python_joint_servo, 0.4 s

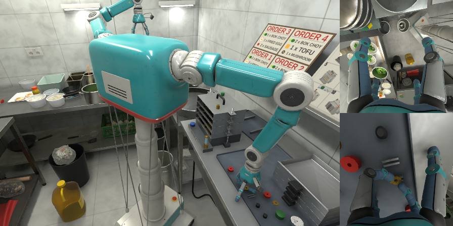R joints 27 90 -111 107 20 -16 -7, 92 -538 11, -1 1 -100, 8 100 1, 16, tips 0 -15 111, 82 0 119, 0 14 112, -83 0 119. L joints 85 88 -54 99 -70 112 -54, 396 416 536, 0 0 -100, 0 -100 0, 126, tips 0 73 123, 73 0 123, 0 -73 123, -73 0 123. Torso joints 658. Base. Camera -541 -649 746, 65 56 -52, 65 -76 -2
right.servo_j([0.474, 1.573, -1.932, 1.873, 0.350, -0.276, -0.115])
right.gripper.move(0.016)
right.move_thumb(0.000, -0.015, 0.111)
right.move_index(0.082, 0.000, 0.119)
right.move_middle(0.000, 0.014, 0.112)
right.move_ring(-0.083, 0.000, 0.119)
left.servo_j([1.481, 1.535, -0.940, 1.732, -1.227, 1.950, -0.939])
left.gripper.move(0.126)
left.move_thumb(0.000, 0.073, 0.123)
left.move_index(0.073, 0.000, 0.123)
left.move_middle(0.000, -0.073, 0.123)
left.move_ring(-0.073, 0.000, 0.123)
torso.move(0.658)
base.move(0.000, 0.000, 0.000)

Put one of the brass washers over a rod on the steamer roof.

right.servo_j([0.491, 1.597, -1.944, 1.901, 0.361, -0.280, -0.130])
right.gripper.move(0.000)
right.move_thumb(0.000, -0.012, 0.109)
right.move_middle(0.000, 0.007, 0.107)
right.move_ring(-0.086, 0.000, 0.116)
base.move(0.000, 0.000, 0.001)
